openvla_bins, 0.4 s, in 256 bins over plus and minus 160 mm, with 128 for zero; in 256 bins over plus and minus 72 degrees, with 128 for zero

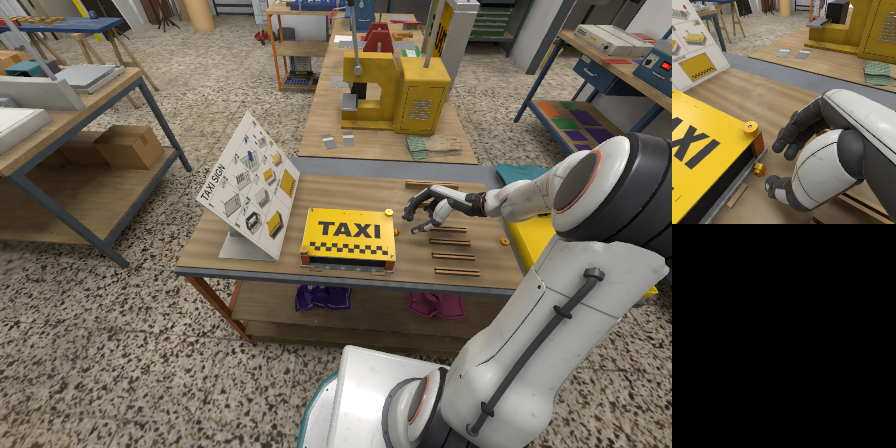R 246 -6 822, -57 60 57, -18 -76 62, 34, tips 21 39 177, 33 94 179, 9 95 178, -14 57 94, -30 56 85. Base. Head 11 51. Camera 708, 0 -63 -78

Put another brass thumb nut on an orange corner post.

125 128 129 128 132 127 55 128 130 128 128 126 127 128 126 127 128 128 128 128 128 128 128 128 128 128 128
